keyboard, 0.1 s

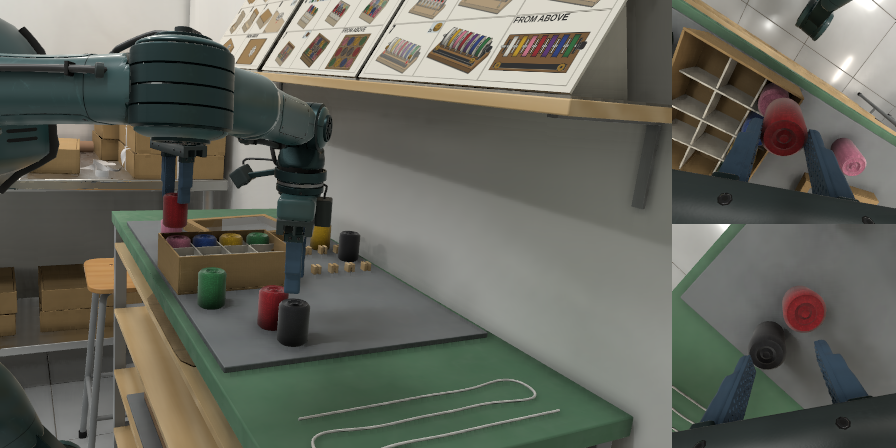R -35 271 837, 1 100 3, 3 -3 100, 58. L -266 221 1100, -2 100 1, -71 -2 71, 41. Base. Camera 369, 2 22 97, 100 -9 0

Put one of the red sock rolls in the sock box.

R> d2 f1 s5 L> d7 f2 s15 x10
